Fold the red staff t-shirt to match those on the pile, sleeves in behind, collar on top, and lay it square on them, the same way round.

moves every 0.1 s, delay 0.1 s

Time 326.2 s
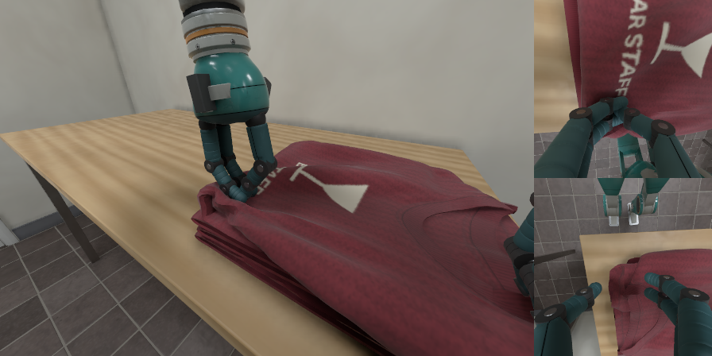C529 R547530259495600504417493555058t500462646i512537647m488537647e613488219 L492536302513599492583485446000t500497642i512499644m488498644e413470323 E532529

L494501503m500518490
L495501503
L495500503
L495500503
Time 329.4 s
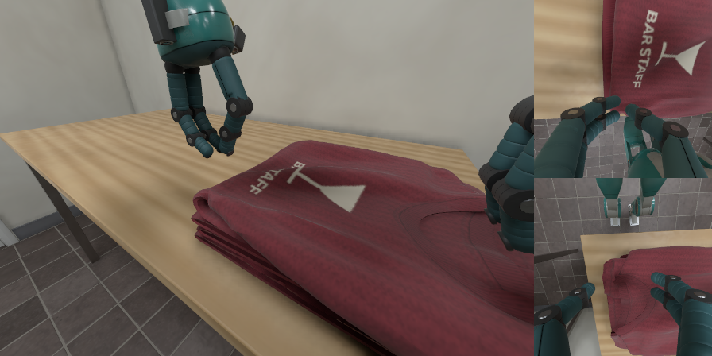C529 R543519263497600502416497555077t500452646i512546647m488547647e610477228 L484522308512599492583486446011t500515645i512487646m488487646e403460318 E532529

R494488505t500498500i500503500m500502500 L512487508t500505500i500495500m500495500
R494488505499500499500t500498500m500502500e493488509 L513488509500500501500t500510501i500490500m500490500
R493489505t500497500i500503500m500503500e493484509 L514489509t500502500i500497499m500497499
R493489505499500499500m500502500 L516489510501500501500t500508500i500491500m500491500
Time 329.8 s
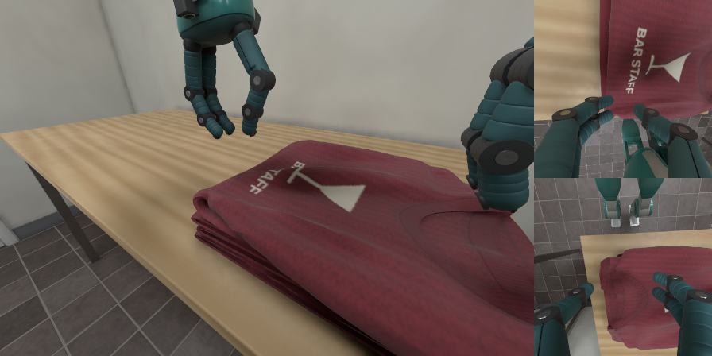C529 R539514265499600500416499555082t500450646i512549647m488549647e606470234 L490516311511599493583487446031t500525646i512477647m488477647e409460321 E532529

R493490505499500499500t500497500i500503500m500503500 L517490511t500503500i500497500m500497500
R493489506e493488509 L518489512t500508500i500492500m500492500
R493490506t500497500i500502500m500503500e493485507 L518490511t500503500i500496500m500496500e519497506
R493489505500500499500t500498500 L518490511t500507500i500492500m500492500
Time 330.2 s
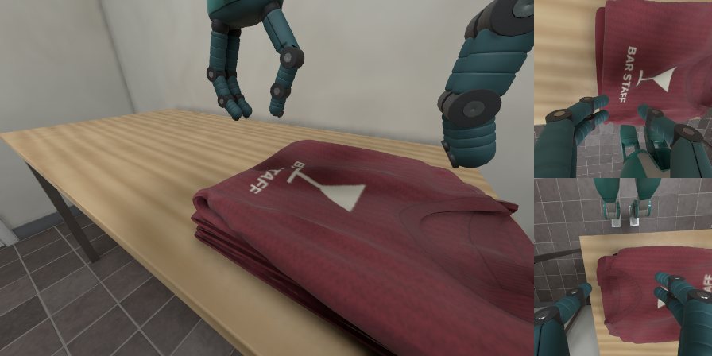C529 R537509267500600499416500555087t500447646i512552647m488551647e604466237 L496512316510599493583488446041t500530646i512472647m488472647e415460323 E532529

R493489505t500498500i500502500m500502500 L518489512501501501500t500503500i500497500m500497500
R492491506m500502500e492490507 L518492512t500507500i500493500m500493500
R492490506t500498500i500503500m500503500e491488507 L519491512t500504500i500497500m500497500
R492490506t500498500m500502500e491488507 L518490511t500507500i500493500m500493500
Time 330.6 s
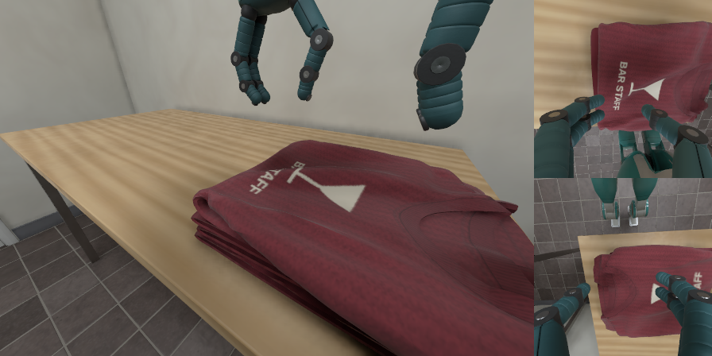C529 R534505269501600499416501555091t500445646i512553647m488554647e600461240 L504508321509599494583489445053t500536646i512466647m488466647e424459326 E532529

R492491506499500499500t500497500i500503500m500503500 L516490510501500501500t500503500i500496500m500496500
R491490506 L516489509t500506500i500493500m500493500
R491490507t500497500i500503500m500503500 L515489509t500503500i500496500m500496500
R491491507e491486504 L515490509t500507500i500493500m500493500
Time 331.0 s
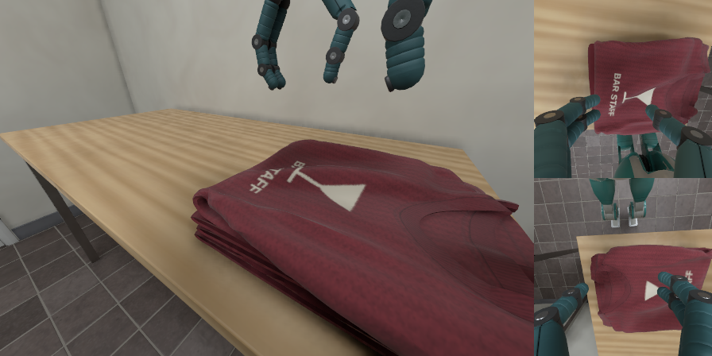C529 R530500272502600498416502555096t500443646i512556647m488556647e596456243 L511503325508600494583490445064t500541646i512460647m488460647e433458327 E532529

R492491506t500497500i500503500m500502500e491479502 L515491509t500504500i500497500m500497500
R491491506500500499500t500498500e490482504 L515490508t500507500i500494500m500494500
R491492507t500498500i500502500m500502500 L515492508t500504500i500496500m500496500
R490491507 L515490509t500506500i500493500m500493500
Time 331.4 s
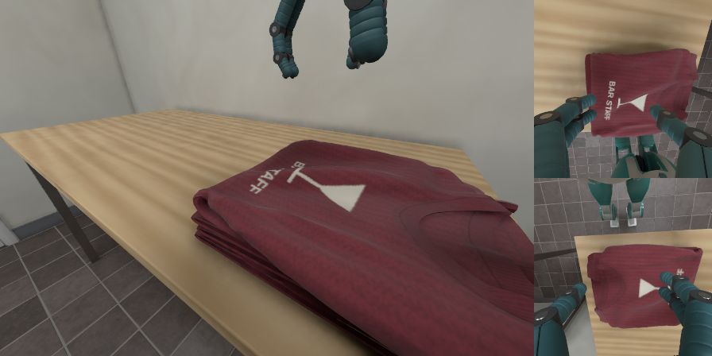C529 R526497275503600498416503555101t500440646i512559647m488558647e592450245 L518498329508600494583490445075t500547646i512455647m488455647e440456328 E532529

R491491507t500498500i500503500m500503500 L515490509t500503500i500496500m500496500
R491492507 L515491508t500506500i500494500m500494500
R491492506500500499500t500497500i500503500m500503500 L514491508t500503500i500497500m500497500
R491493506 L513492507t500506500i500494500m500494500
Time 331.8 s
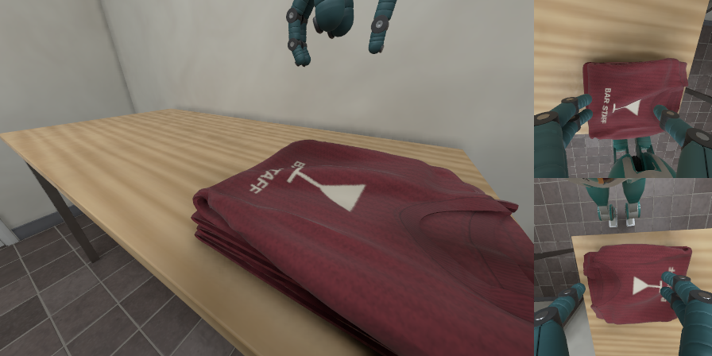C529 R522492278503600498416504555107t500438646i512561647m488561647e587447249 L525494333508600495583490445088t500553646i512448647m488448647e449454327 E532529

R491494506t500497500i500502500m500503500 L513493507t500503500i500497500m500497500
R492495505499500500500 L512494506t500506500i500494500m500494500
R493495505t500498500i500503500m500503500 L510494505500500500500t500503500i500497500m500497500
R494495504 L508495505t500507500i500493500m500493500
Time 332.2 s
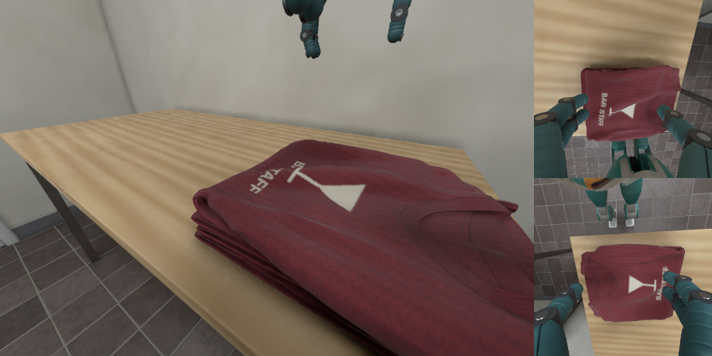C529 R519490280503600497416504555112t500435646i512563647m488564647e583445251 L530491335508600495583490445097t500558646i512444647m488444647e454453326 E532529

R495496504t500498500i500503500m500502500 L508496504t500503500i500497500m500497500
R496497503 L507496504t500507500i500493500m500493500
R496498503t500498500i500502500m500502500 L506497503t500503500i500497500m500497500
R497498502500500499500 L504498502t500506500i500493500m500494500
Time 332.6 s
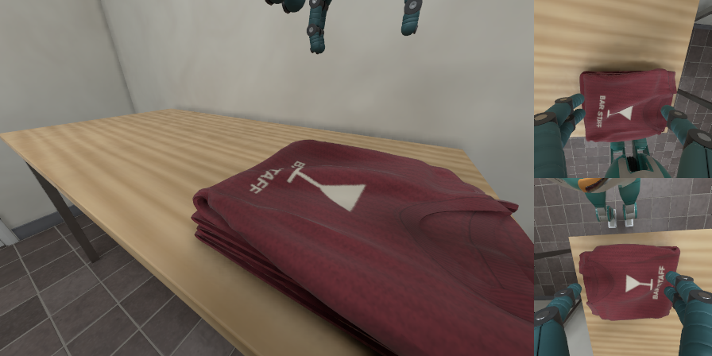C529 R517489282503600497416504555117t500433646i512567647m488566647e581444252 L533489337508599495583490445109t500564646i512438647m488438647e458452325 E532529

R498499502 L503498502
hold
hold
R500500500
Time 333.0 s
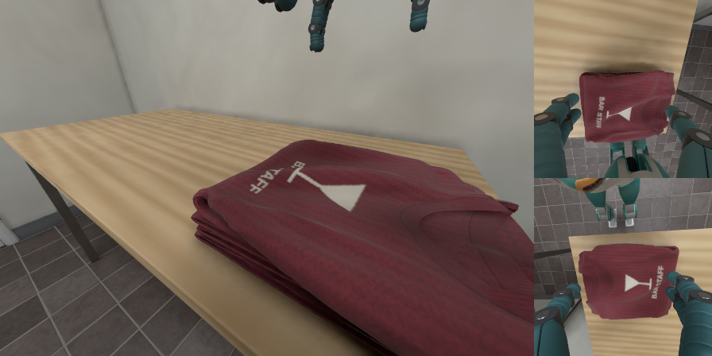C529 R516488282504600497416505555119t500432646i512568647m488568647e579444253 L534488338508600495583490445118t500568646i512432647m488433647e460452325 E532529

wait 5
L500499500
hold
hold
hold
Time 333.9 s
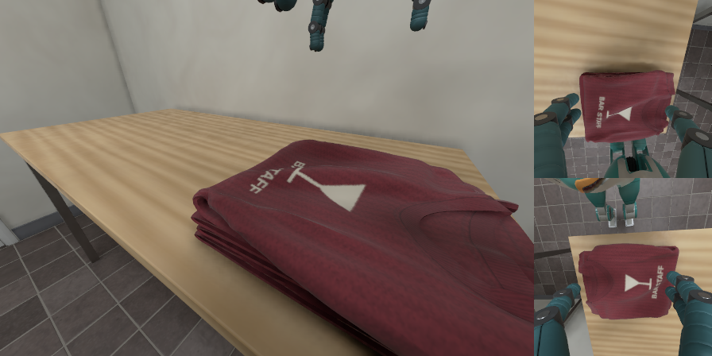C529 R516488282504600497416505555119t500432646i512568647m488568647e579444253 L534488338508599495583490445119t500568646i512432647m488433647e460452325 E532529

R503500498t500497500i500502500m500502500 L500501498t500503500i500498500m500497500
R506500496t500496500i500504500m500504500 L499501495499501500500t500505500i500496500m500495500
R511500494t500496500e512492490 L499501493499502500500
R514500492500500501500t500497500i500503500m500503500e515487486 L499502491500503499500t500504500i500497500m500497500
R519499490t500497500i500503500m500503500e519491484 L498503488500504499500i500498500m500498500
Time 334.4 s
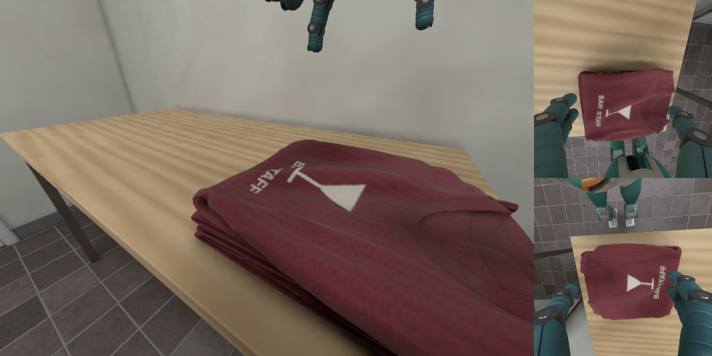C529 R518489281504600497416505555126t500428646i512571647m488571647e582443251 L534488336508599494582490444126t500573646i512428647m488428647e459452325 E532529

R522500488 L497504486499504499500
R525499487501500500500 L498503485499505499500i500499500
R527500486501500501500 L497505483498505499500
R528500485 L497506481498506499500
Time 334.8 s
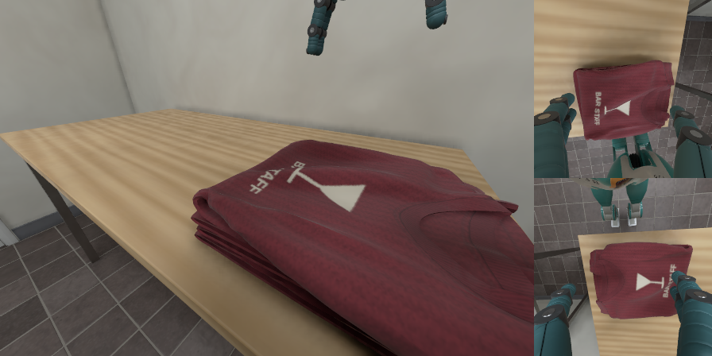C529 R527488276503600498416504555126t500425645i512574647m488574647e591441243 L533490330509599493578488439126t500575646i512426647m488426647e456453326 E532529

R527500485 L497507480499507499500
R527500485 L497508480499507499500
R528501485500500500500 L497508480498507499500
R528500486500500501500 L497509480498507499500
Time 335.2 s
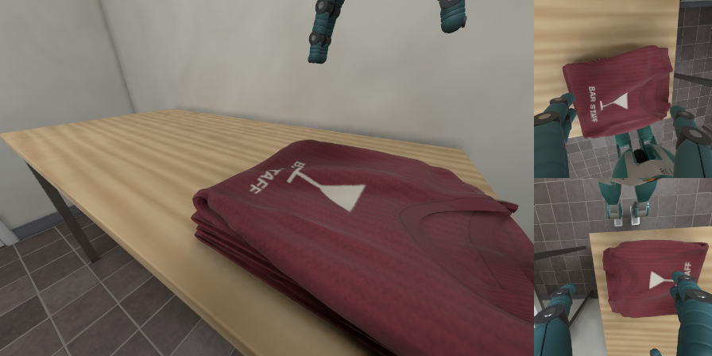C529 R539488269502600499416503555126t500425645i512574647m488574647e601443234 L531493322510599490572486432126t500575646i512426647m488426647e454455327 E532529

R527500486 L497510481499507499500
R527500485 L497510482499507498500
R527500485500500500500e517500469 L497510482498507498500
R527500486 L498511483498507499500
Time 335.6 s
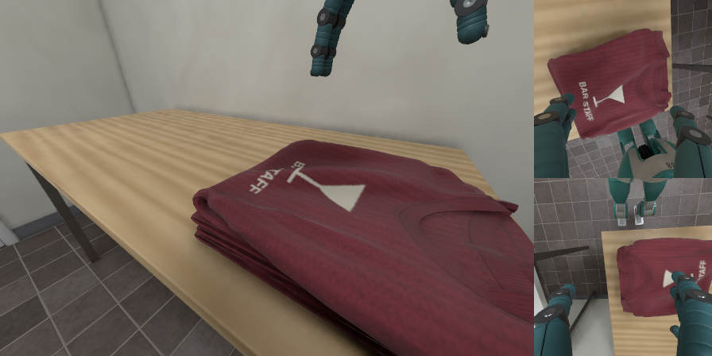C529 R552488262501600499416502555126t500425645i512574647m488574647e612445218 L530498312511599487563483424126t500575646i512426647m488426647e451459327 E532529

R527500486501500501500 L498511483498507499500
R526500486 L498513484499507499500
R524500487 L498512485499507499500
R520500490 L498512485498507499500
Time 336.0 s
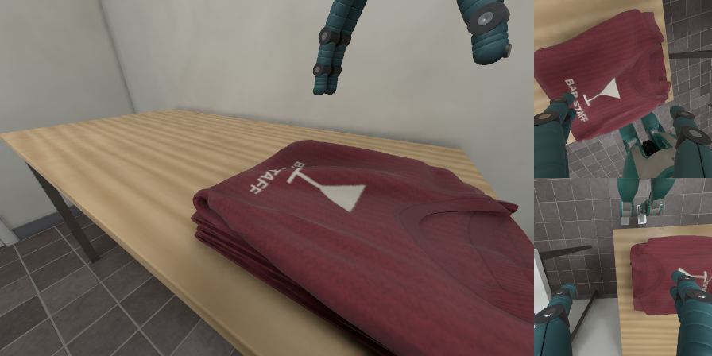C529 R562489257500600500416500555126t500425645i512574647m488574647e616446208 L529503306511598484556481419126t500575646i512426647m488426647e451462328 E532529

R516500492 L498513486498507499500e499505500
R512500494 L499513487499507499500
R508500496 L499513487499507498500
R504500498 L498515488498507499500
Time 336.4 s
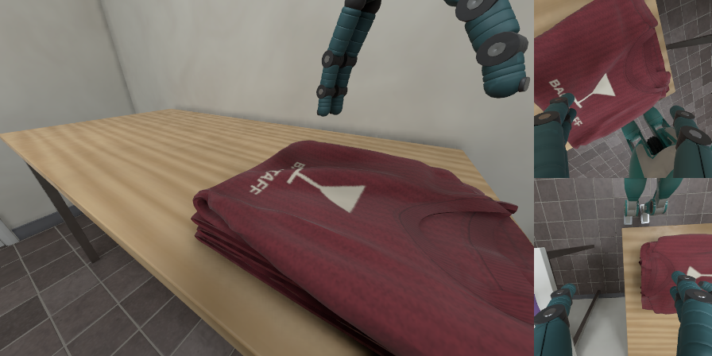C529 R569489253500600500416500555126t500425645i512574647m488574647e618447199 L528508300510598481546478414126t500575646i512426647m488426647e451465328 E532529

L498515489498507499500
R500500500 L499517489498507499500
L499517490498507499500
L499516491499507499500
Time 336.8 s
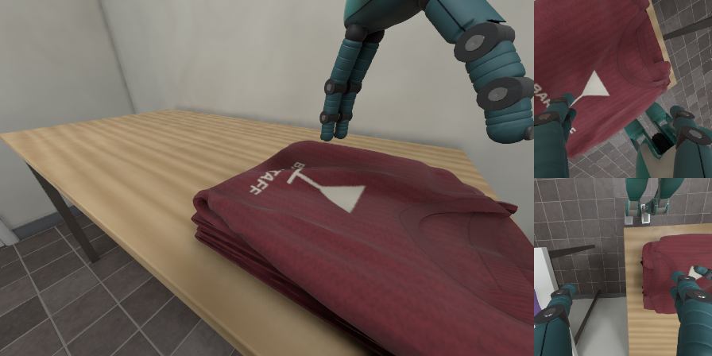C529 R570489252500600500416500555126t500425645i512574647m488574647e619447198 L527515295509597477537475410126t500575646i512426647m488426647e451469328 E532529

L499515492499506500500
L500514493499505500500
R500500500500500501500 L500513495499504499500
L500511496499504499500
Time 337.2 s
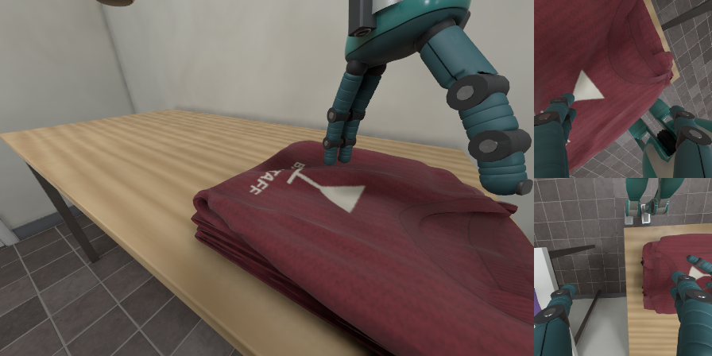C529 R570489252500600500416500555126t500425645i512574647m488574647e619447198 L527522291507596475528474408126t500575646i512426647m488426647e452474328 E532529

L500508496499503500500
L500506497499502500500
L500505498
L500503499500501500500
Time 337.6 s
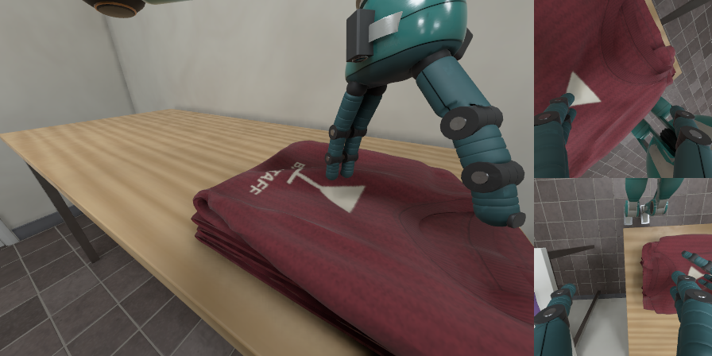C529 R570489252500600500416500555126t500425645i512574647m488574647e619447198 L527525290507596473524472407126t500575646i512426647m488426647e452476327 E532529

hold
hold
hold
L499501501
L499503502
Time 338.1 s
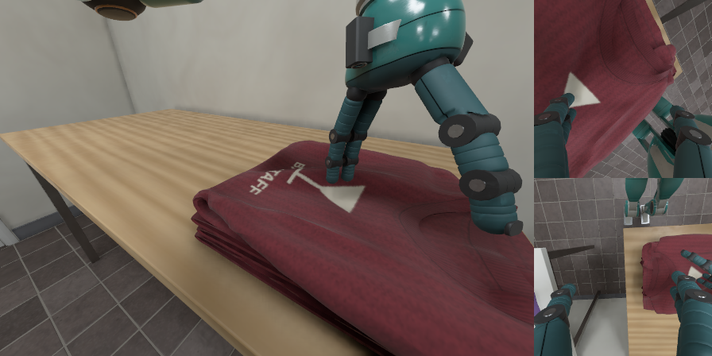C529 R570489252500600500416500555126t500425645i512574647m488574647e619447198 L527526289507596473523472407126t500575646i512426647m488426647e452477327 E532529

L499504503
L499505503
L499505502
L499505502
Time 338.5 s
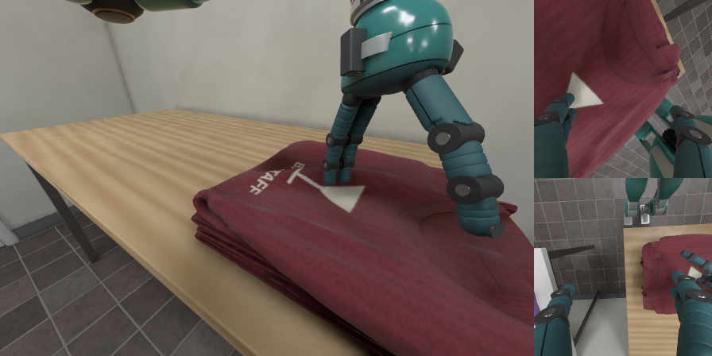C529 R570489252500600500416500555126t500425645i512574647m488574647e619447198 L527528291506596473523472407126t500575646i512426647m488426647e452478327 E532529

L499505503
L499505504
L499504504501500500500
L499502505
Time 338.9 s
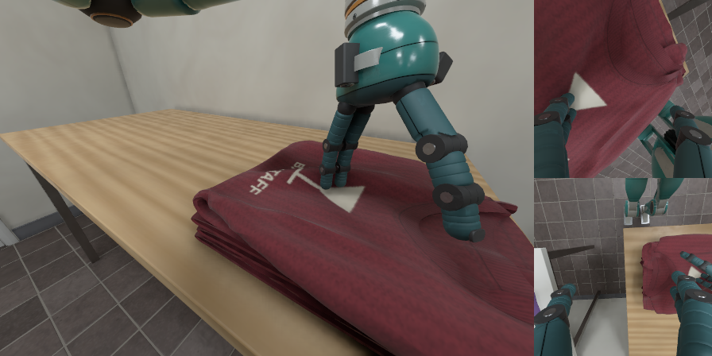C529 R570489252500600500416500555126t500425645i512574647m488574647e619447198 L526530292506596473523472407126t500575646i512426647m488426647e451479327 E532529

L499501505
L498501506
L498501506
L499500506
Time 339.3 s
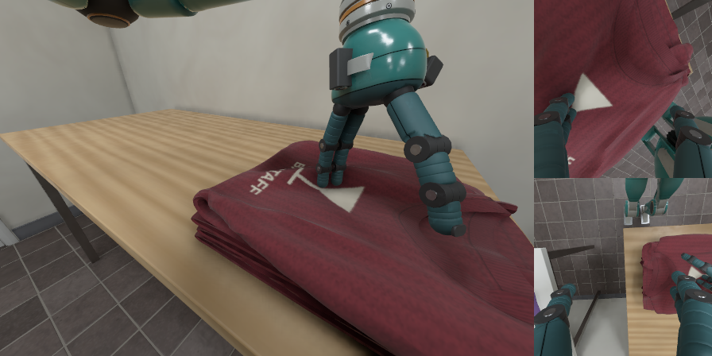C529 R570489252500600500416500555126t500425645i512574647m488574647e619447198 L525531294506596473523473407126t500575646i512426647m488426647e449479327 E532529

L499500506
L499500506
L499500506
L499500505
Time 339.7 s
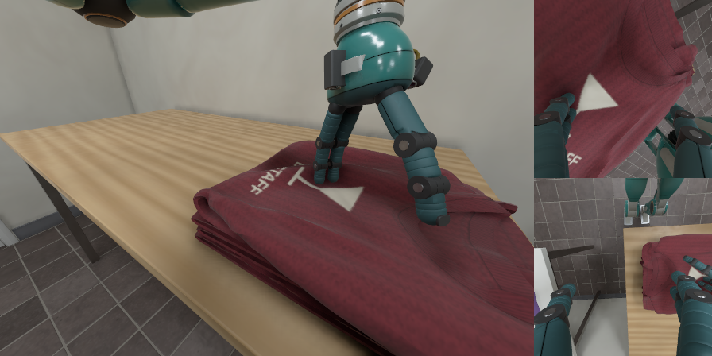C529 R570489252500600500416500555126t500425645i512574647m488574647e619447198 L525531297507596473523473407126t500575646i512426647m488426647e449479328 E532529

L499500505
L499500506
L499500506
L499500506
